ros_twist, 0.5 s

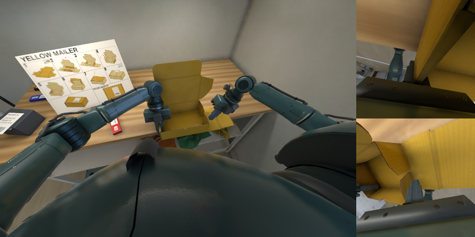R 410 -255 831, 2 43 -90, -8 -90 -43, 0. L 393 3 807, -46 1 -89, -3 -100 0, 9. Base. Head -13 54. Camera 99 -16 1302, 58 -13 -80, -22 -98 0

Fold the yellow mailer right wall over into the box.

right_twist: {linear: {x: -0.043, y: -0.159, z: -0.023}, angular: {x: 0.40, y: -0.13, z: -0.48}}
right_gripper: {position: 0.058}
left_twist: {linear: {x: 0.000, y: 0.000, z: 0.000}, angular: {x: 0.00, y: 0.00, z: 0.00}}
left_gripper: {position: 0.000}
cmd_vel: {linear: {x: 0.000, y: 0.000}, angular: {z: 0.000}}
head: {pan: 0.00, tilt: 0.00}
